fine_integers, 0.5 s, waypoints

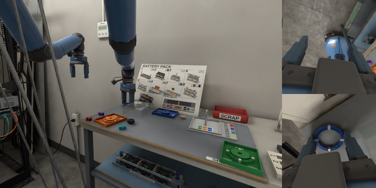R 596 -19 29, 0 0 -100, -51 -86 0, 66. L 569 308 177, 0 0 -100, 0 -100 0, 94. Base. Camera -188 -376 261, 93 32 -20, 33 -94 3
59612,-1879,2930,30298,-8227,-29,6601,56872,30761,17731,31415,0,-10,9400,0,0,0

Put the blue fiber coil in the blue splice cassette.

58796,-5661,8957,30309,-8229,-10,6400,56851,30734,17809,31422,1,3,9400,3,4,-1
